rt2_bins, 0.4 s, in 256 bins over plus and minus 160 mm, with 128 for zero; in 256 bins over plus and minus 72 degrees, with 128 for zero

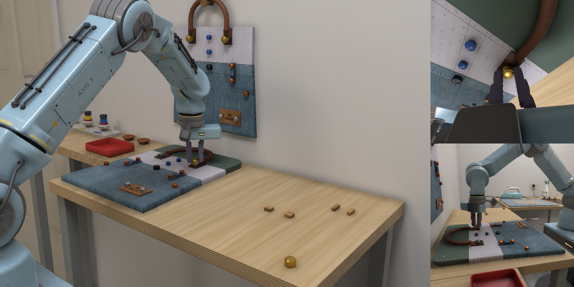R 640 95 42, 0 0 -100, 73 -69 0, 18. Camera -172 -667 393, 74 62 -27, 64 -77 -1

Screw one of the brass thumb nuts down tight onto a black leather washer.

0 133 130 128 128 128 43 255
